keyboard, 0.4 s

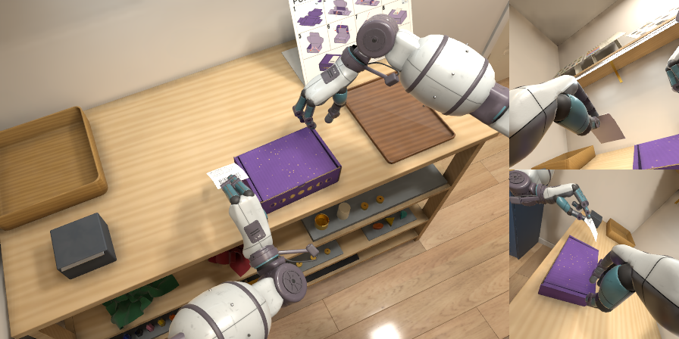R 125 861 700, -2 100 0, -97 -2 -25, 26, tips 22 34 153, 30 80 155, 6 83 155. L -90 840 500, -40 31 86, 28 94 -21, 0, tips 21 -49 153, 25 -66 155, 9 -55 82. Base. Camera 1808, -4 84 54, 100 5 0

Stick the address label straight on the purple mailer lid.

R> d1 w2 q2 x5 thumb 0 3 -1 index 0 -1 -1 middle 0 -2 0 L> d94 f3 w51 q1 middle 0 0 1
